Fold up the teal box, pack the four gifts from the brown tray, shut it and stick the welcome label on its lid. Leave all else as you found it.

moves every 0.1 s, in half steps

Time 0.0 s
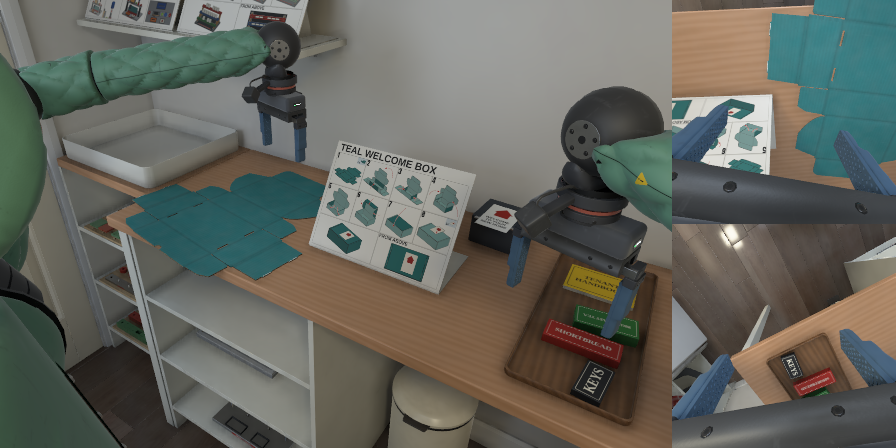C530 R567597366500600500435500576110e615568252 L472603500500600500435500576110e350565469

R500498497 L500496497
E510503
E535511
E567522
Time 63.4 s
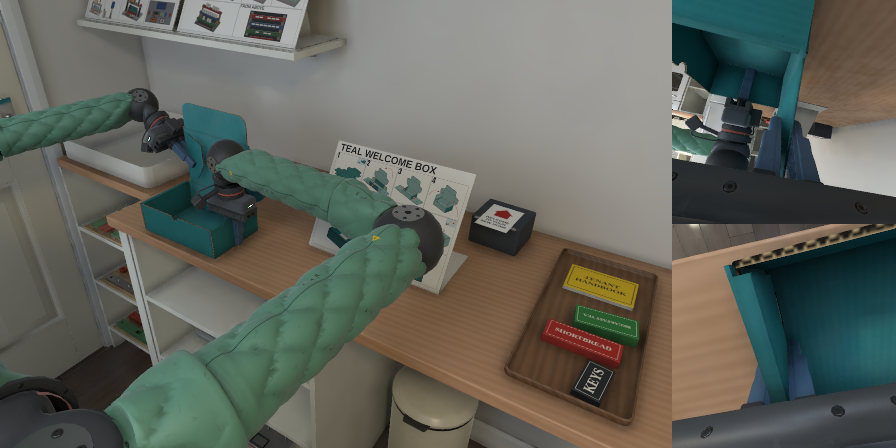C530 R440664506500600500415500553009e528605414 L411631547569557456553500585007e272608495

E404495
E388494
E392494
E418495
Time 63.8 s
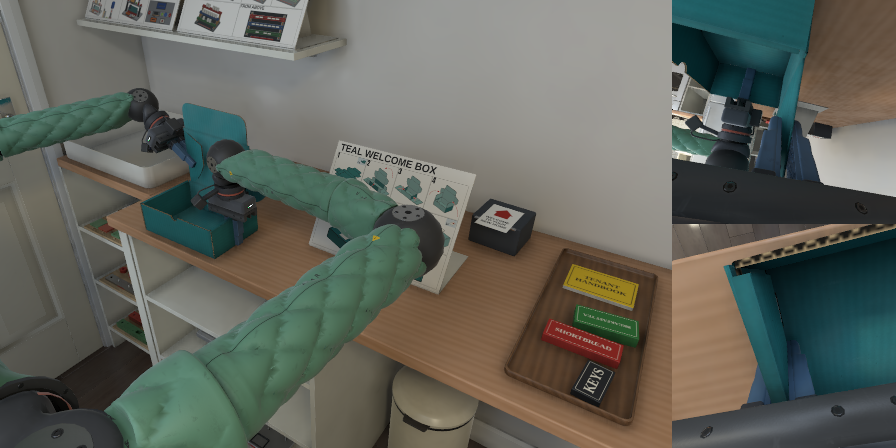C530 R440664506500600500415500553009e528605414 L411631547569557456553500585007e272608495

hold
hold
hold
hold
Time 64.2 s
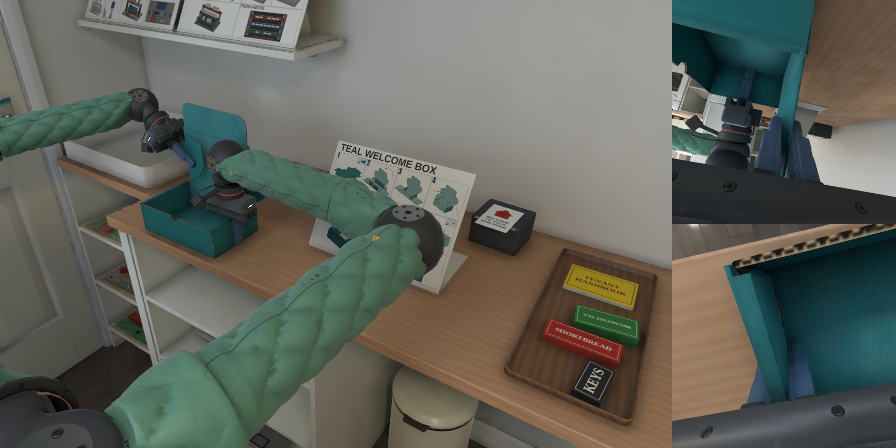C530 R440664506500600500415500553009e528605414 L411631547569557456553500585007e272608495

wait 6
L503496498503494498523
L496496491
R499506496500498500526 L483496490502494499533
R498500497 L452486505
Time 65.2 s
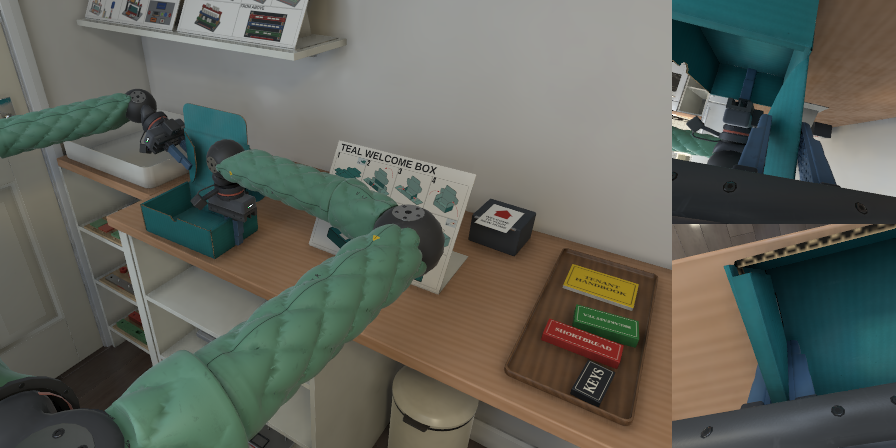C530 R440664506500600500415500553013e528605414 L409631546570557457552499585037e270608493

R498492497 L426474524e474498484
R499476498 L418454537e482490488
R500458497 L422440532501496502540e486482491
R502434496 L422440502501484512540
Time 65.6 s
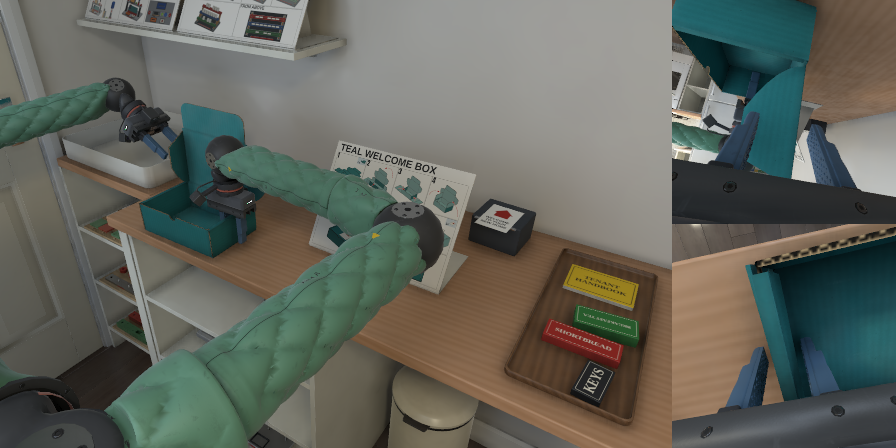C530 R440661506500600500415500552035e528603414 L394623553571557459551499586062e262606489

R502416496 L421452466502470520540
R500404497500500500500 L420458447503462525530
R506408491 L422462443503460528500
R537426463 L428468438501460529500
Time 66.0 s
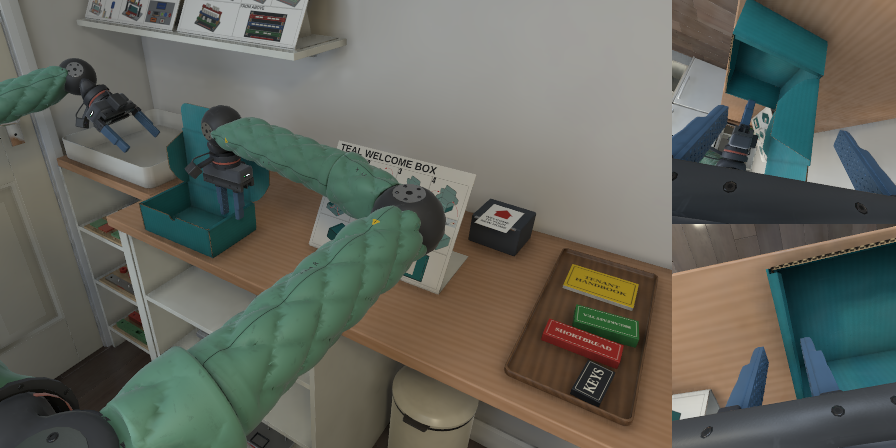C530 R440643505500600500415500552035e528595413 L377615545568569478527504596110e245603476

R575448433 L437474430501460529500
R603468413e580494420 L451480415503460528500
R610486410e583502410 L462486404503460528500
R609498416e576510410 L468494402503460528500
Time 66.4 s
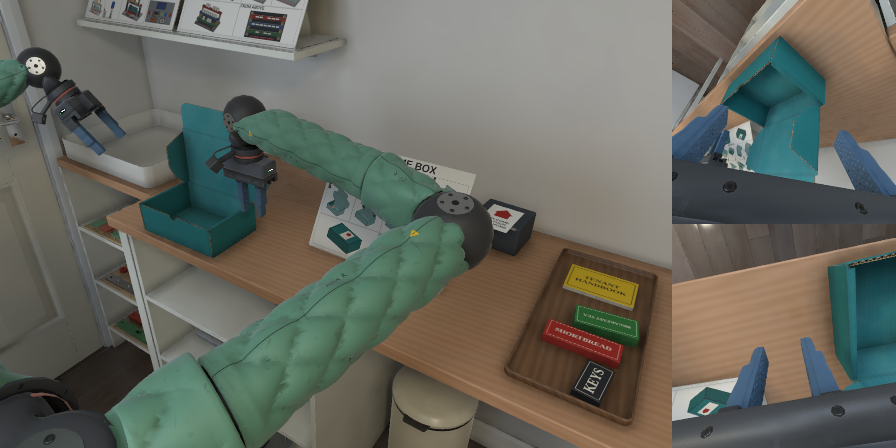C530 R457636490500600501415499552035e543592396 L366611529557582498498504600110e233603465

R615502424 L472498407502462526500
R618502432 L484498440500476517500
R624500435 L495498476
R624498440e552510405
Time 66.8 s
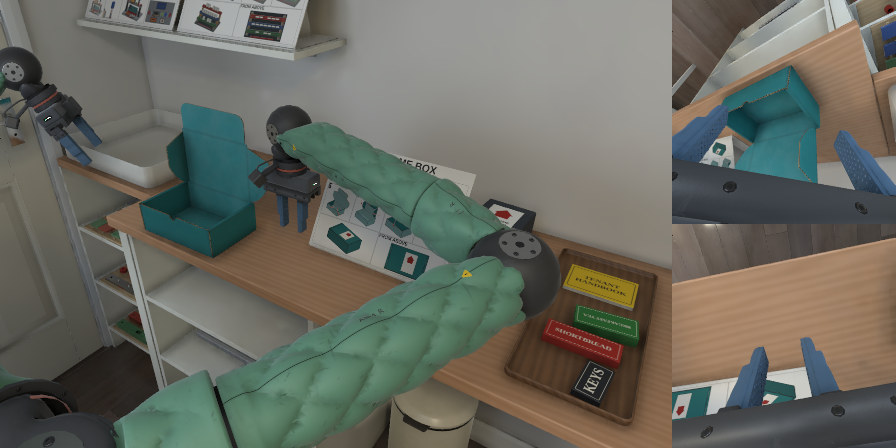C530 R481636475499600500415499552035e558595375 L362611516546588509479501598110e229604460

R625496441
R624492440500506500500
R625494437500516500500
R626494439500528500500e532512405
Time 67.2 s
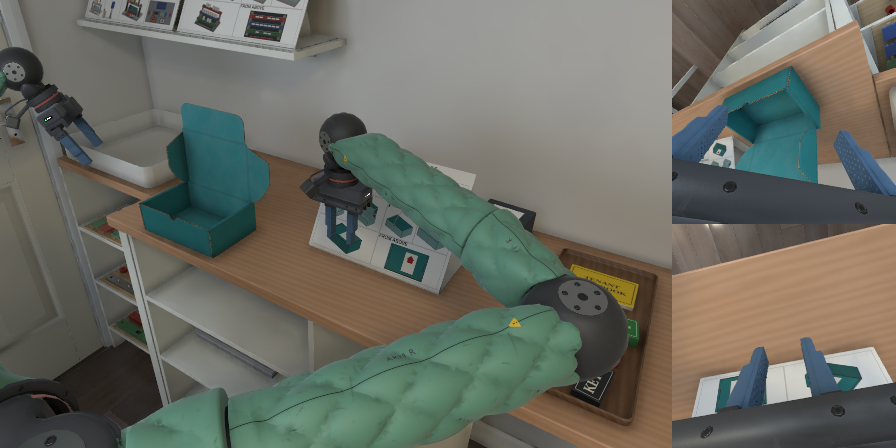C530 R506635463499600500417499556035e567597352 L362611517546588508479502598110e229604460

R626496439499538498540e526504407
R624494440499542498540
R624496440500544500540 L499498498
R622494444500542500540
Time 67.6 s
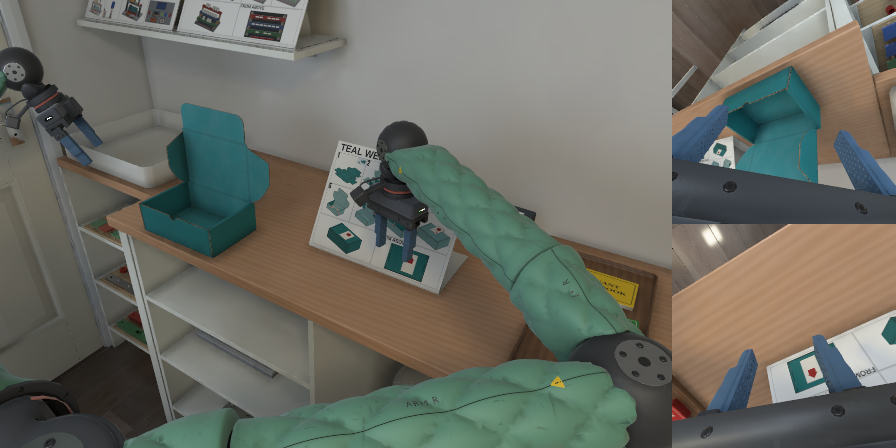C530 R531635450499600500436499577069e572599331 L362611517546588508479502598110e229604460

R625496441500544500540e509506424
R627496443499544498523 Le507492507
R627496450499542498500
R632496471500544500500
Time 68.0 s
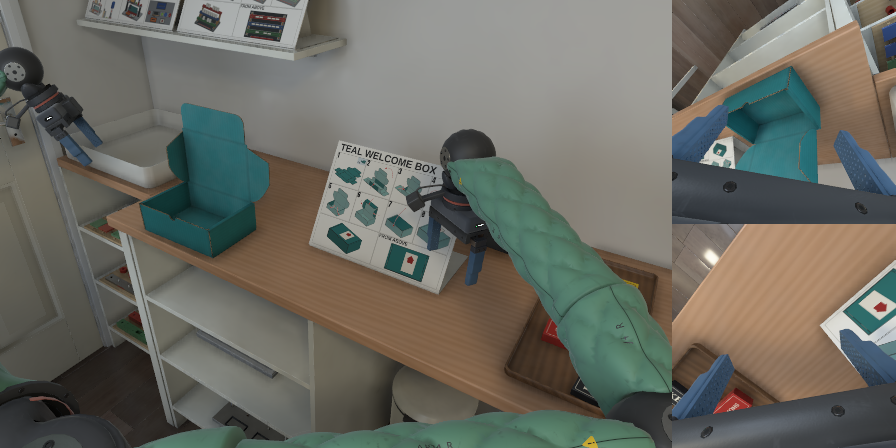C530 R557634439500600500463500593110e573600314 L362611517546588508479502598110e229604460

R631502494500544500500
R628504523500542500500
R625506543500542497500
R624506556500542497500e495494575
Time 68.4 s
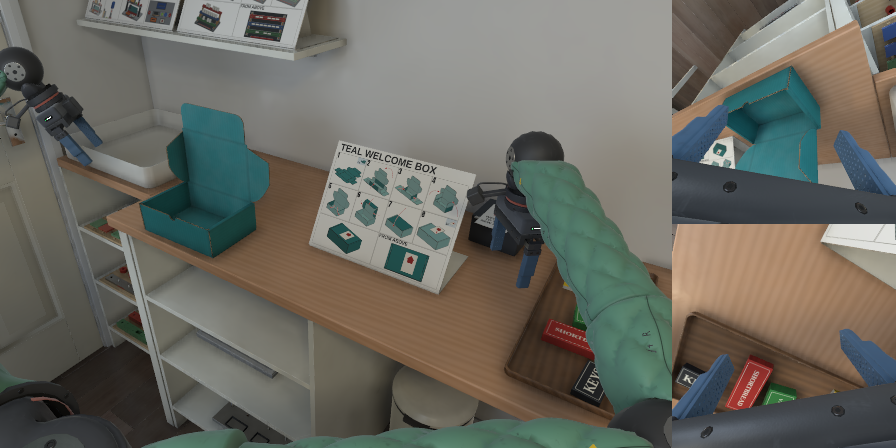C530 R584635441499600500493500600110e573601317 L362611517546589508479502598110e229604460

R623506557500542497500e492490585
R624504559500544497500
R623504557500544497500
R624506559502544499500
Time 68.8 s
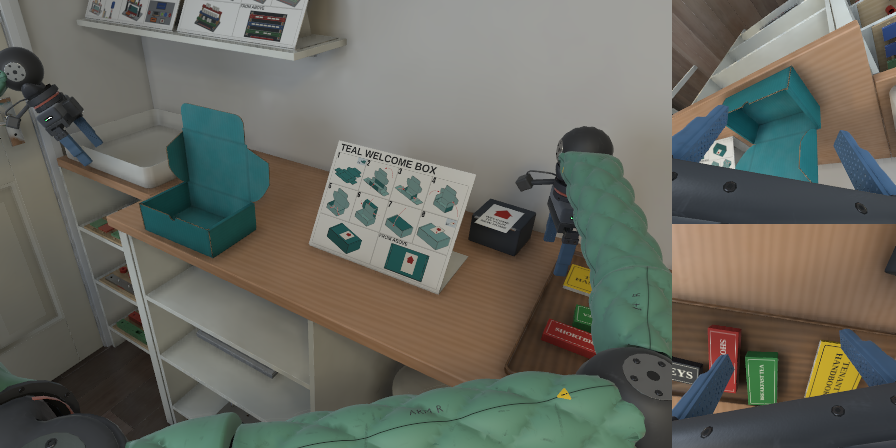C530 R610637452499600500524501597110e572599332 L362611517546588508479502598110e229604460

R618506558502542499500
R606506551500538497500
R596502547500534497500
R577500538502528496500
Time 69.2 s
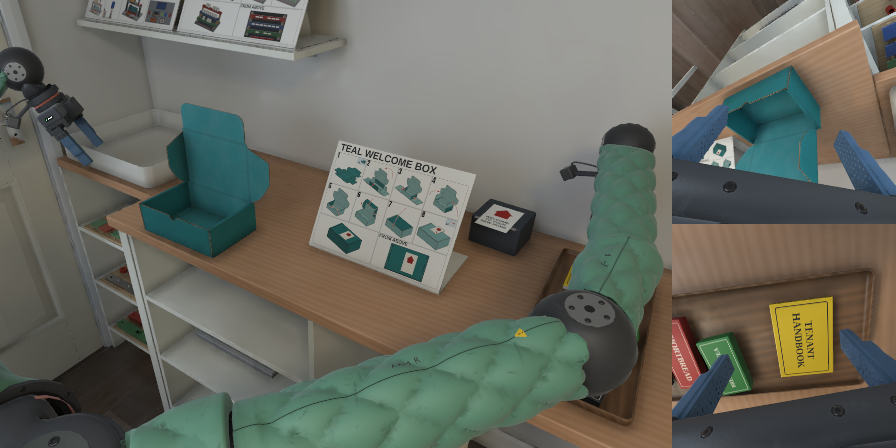C530 R634639462498600500550501587110e566599355 L362611517546589508479502598110e229604460

R541498522
R512498506
R499498498500500497500
hold
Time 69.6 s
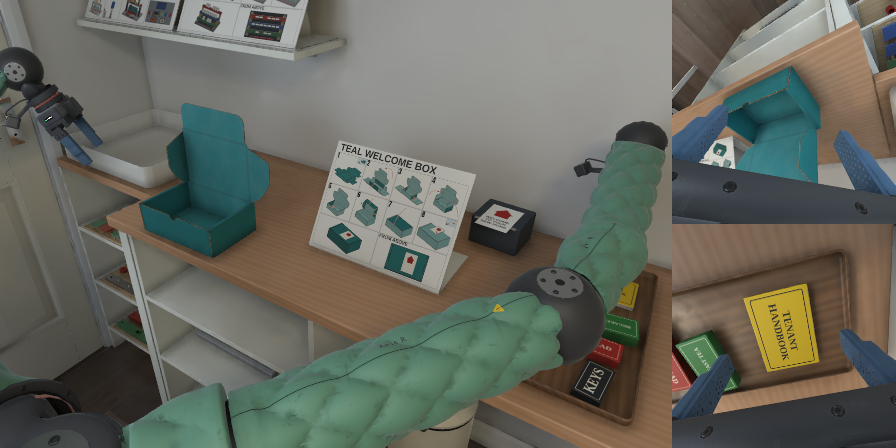C530 R639639464500600501556500583110e563598363 L362611517546588508480502598110e229604459

R500510497
R512544489
R519580482
R518598480
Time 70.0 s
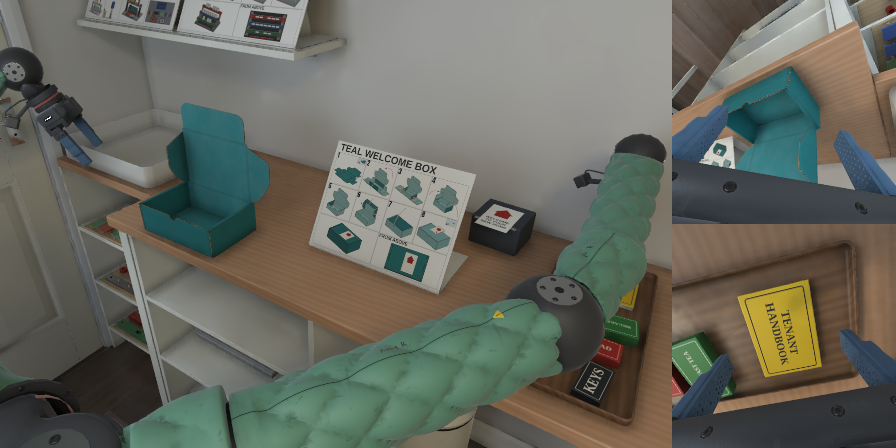C530 R641647463500600500556500583110e564602362 L361611517546588508479502598110e229604459

R511592485
R504562492
R498538497
R497516500
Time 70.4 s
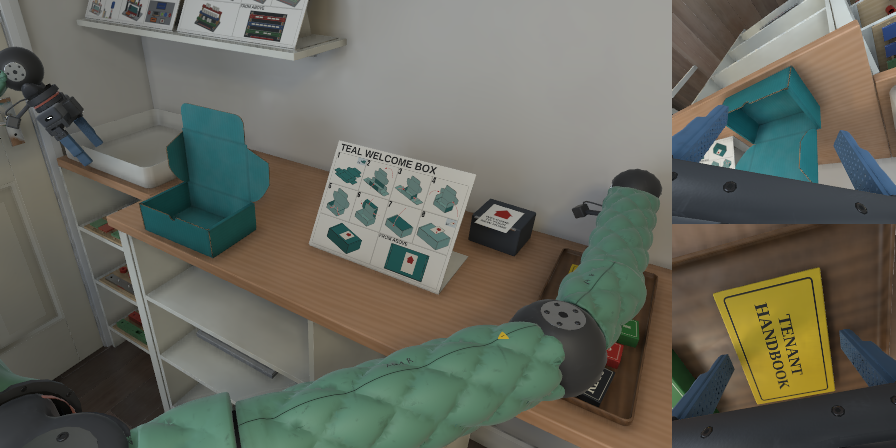C530 R643662462500600501556500583110e565609360 L362611517546588508479502598110e229604459

R498510497
hold
hold
R499496498500500500477
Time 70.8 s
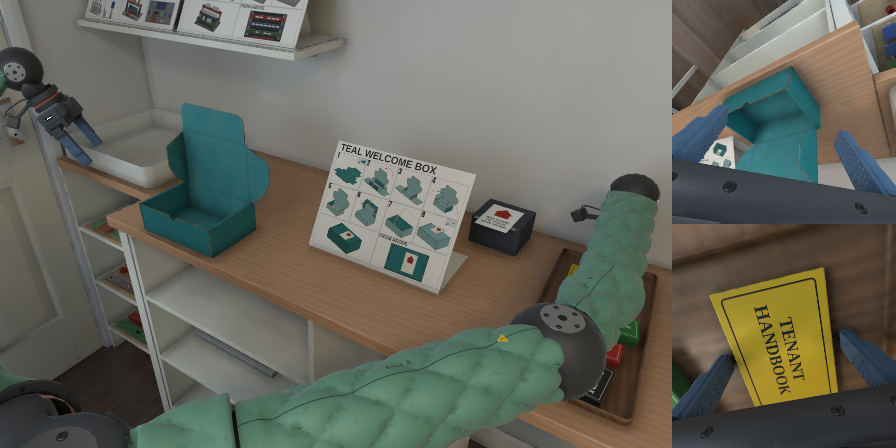C530 R643664461500600501556500583110e565610360 L362611517546588508480502598110e229604459

hold
hold
hold
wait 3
R499498498500500500490
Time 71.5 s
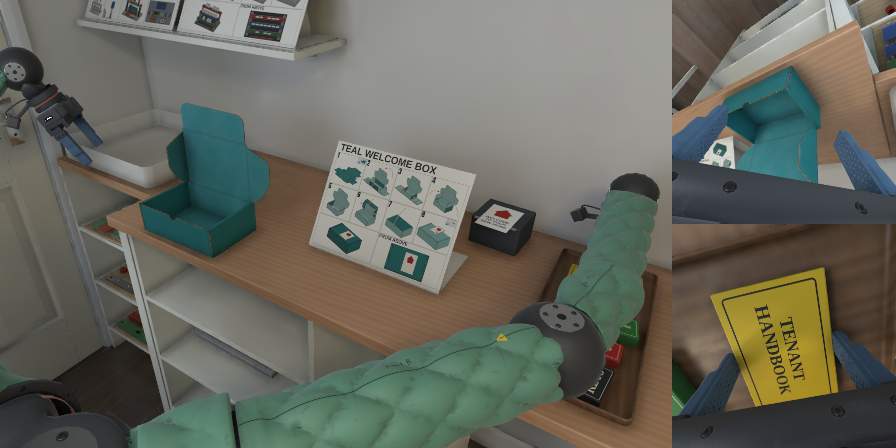C530 R643664462500600500556500583094e565610360 L362611517546588508480502598110e229604459

hold
R498482497
R498458497
R498426497
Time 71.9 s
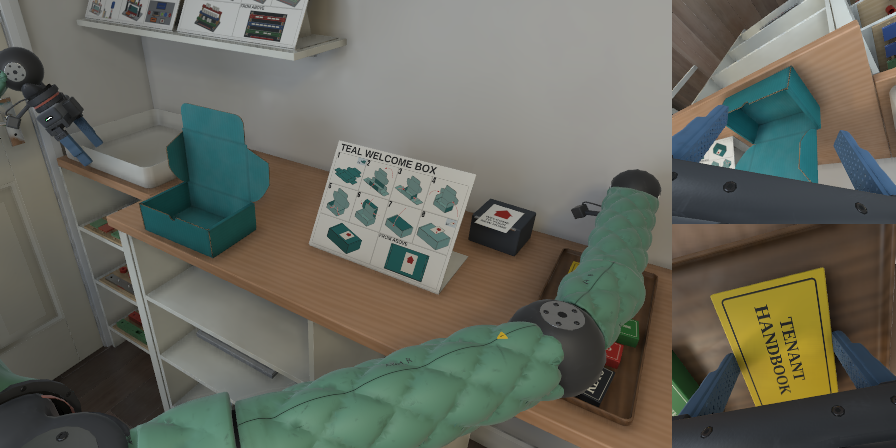C530 R643660462500600500556500583094e565608360 L362611517546588508480502598110e229604459

R498404497
R498418497
R498460497
hold
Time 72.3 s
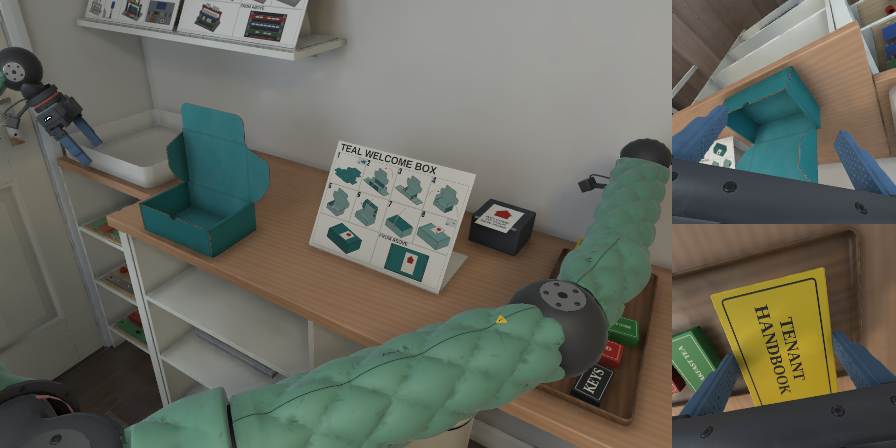C530 R642646462500600501556500583094e564602361 L361611517546588508480502598110e229604459

hold
R500498497
hold
R487486492
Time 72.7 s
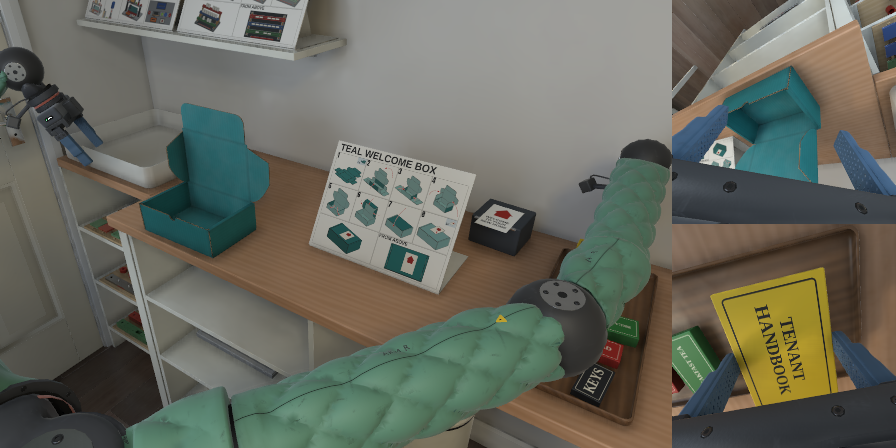C530 R643646462500600500556500583094e564602362 L362611517546588508480502598110e229604459

R456460480
R425440468e523480429
R397450456e528486408
R382474452e523498409
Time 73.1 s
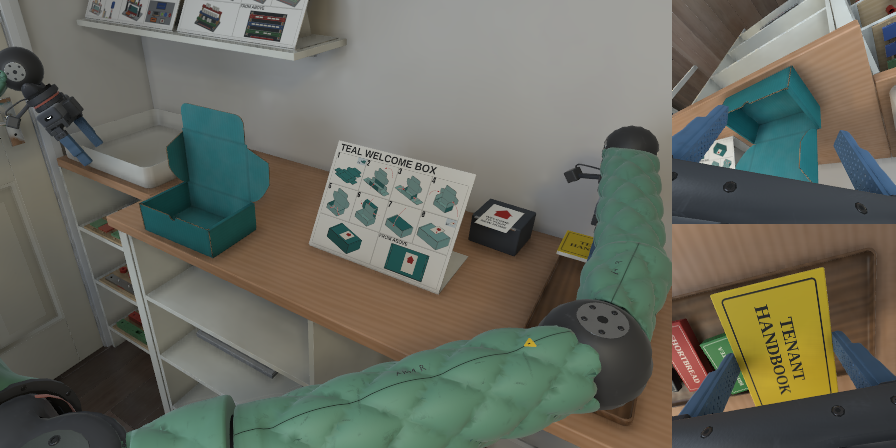C530 R629638457501600501556499583094e569599344 L362611516546588508480502598110e229604459

R376490449
R372490449
R372490449
R370488450
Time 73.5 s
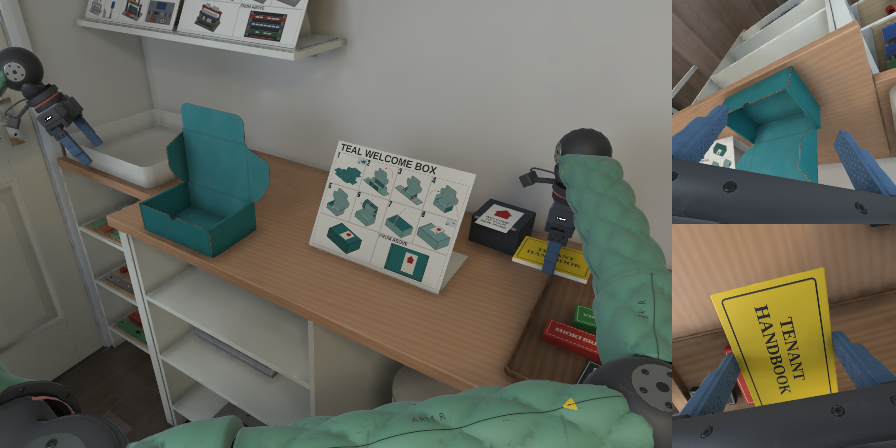C530 R603636447501600501556499583094e573600325 L362611517546588508480502598110e229604460

R369488449
R369488449500498503500
R368490455e501498464
R365492467
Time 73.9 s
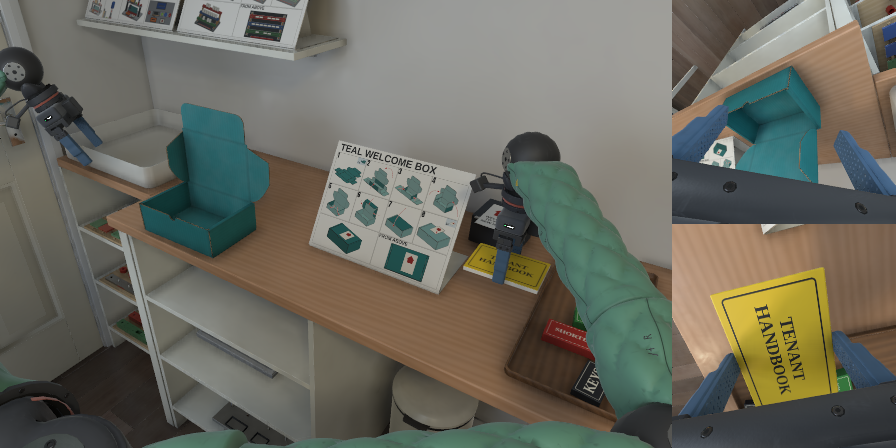C530 R577635438501600501555499583094e573601312 L362611517546588508480502598110e229604460

R365494494
R368496519
R367500542e495490575
R368500553e491484590
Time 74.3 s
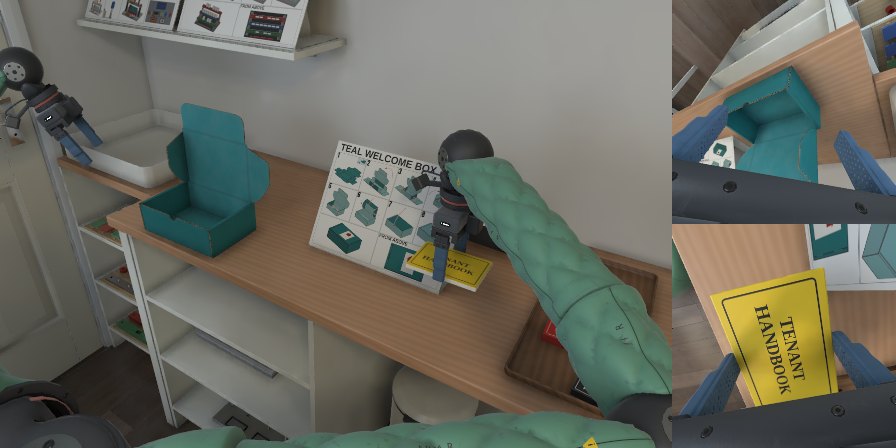C530 R550634441500600500555500583094e573599318 L362611517546588508480502598110e229604460

R371500557
R371500554
R371500554
R374500554e476488606
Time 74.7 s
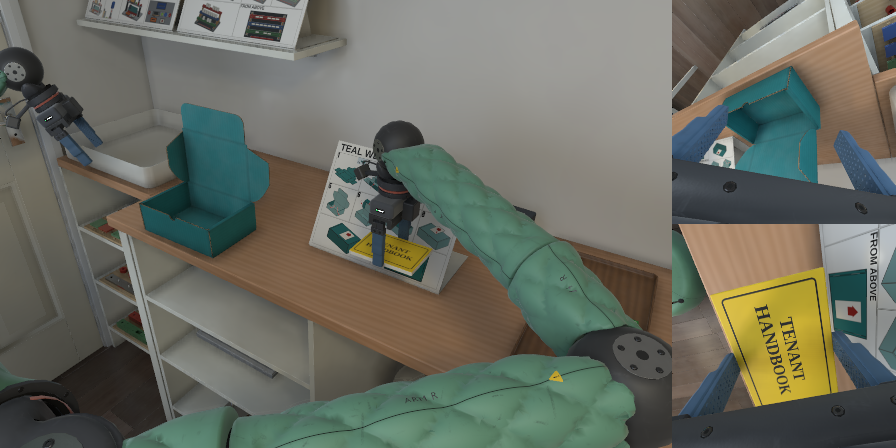C530 R524635453500600500555500583094e571597337 L362611517546588508480502598110e229604460

R374500554e469486611
R374498554500498500500e465488612
R377500552e461494610
R374500554e451490617
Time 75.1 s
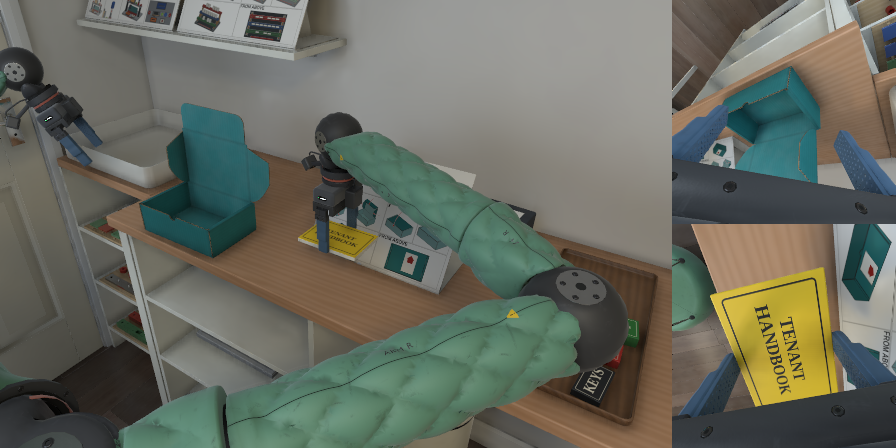C530 R498636466500600500554500584094e564593359 L362611517546588508479502598110e229603460

R377500555e446492616
R375500556e440494615
R377500555e436496610
R379500558e428498612
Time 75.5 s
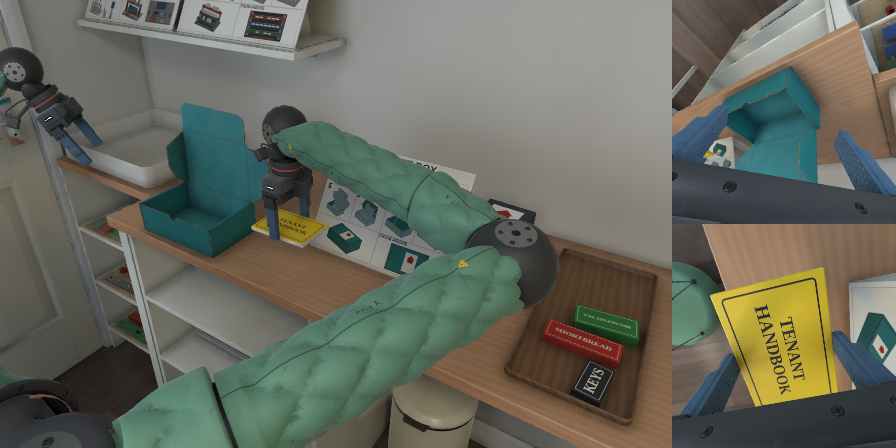C530 R473636478500600500554500584094e553591381 L362611517546588508480502598110e229603460

R382498566e419498613
R384500572e412498610
R390498577e407498604
R391498579503500500500e401502602
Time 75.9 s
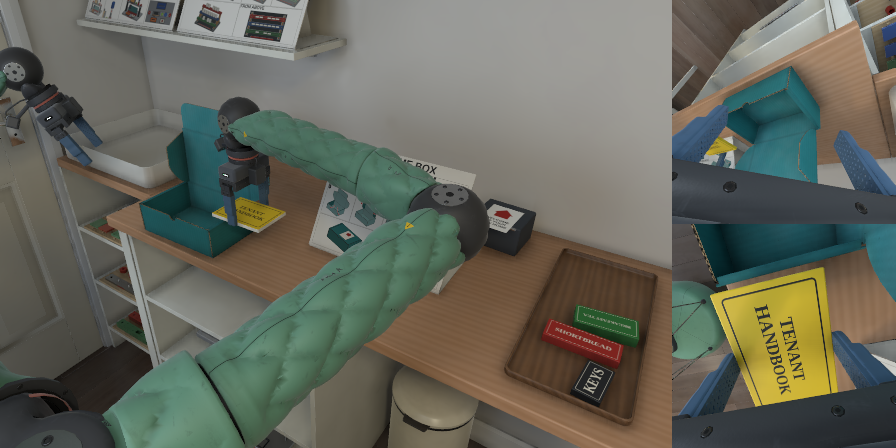C530 R449637494500600499554501584094e537589403 L362611517546588508480502598110e229603460

R394496579e398500594
R393498580
R394502582
R400516577
